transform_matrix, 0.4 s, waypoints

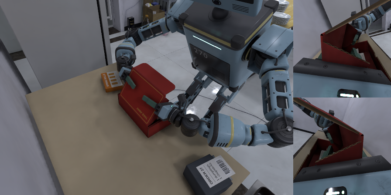R 539 -55 148, 21 98 1, 81 -18 55, 60. L 543 29 146, 16 -99 2, -82 -15 -55, 60. Base. Camera 906 440 684, -46 -55 -70, -79 62 3
right matrix: -0.544 0.813 0.209 0.539 0.107 -0.179 0.978 -0.055 0.832 0.554 0.011 0.148; gripper: 0.060
left matrix: -0.546 -0.822 0.164 0.543 -0.078 -0.146 -0.986 0.029 0.834 -0.551 0.015 0.146; gripper: 0.060
base: 0.000 0.000 0.000

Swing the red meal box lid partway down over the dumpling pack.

right matrix: -0.625 0.754 0.199 0.530 0.110 -0.168 0.980 -0.049 0.773 0.634 0.022 0.135; gripper: 0.058
left matrix: -0.625 -0.765 0.154 0.534 -0.076 -0.136 -0.988 0.023 0.777 -0.629 0.027 0.133; gripper: 0.058
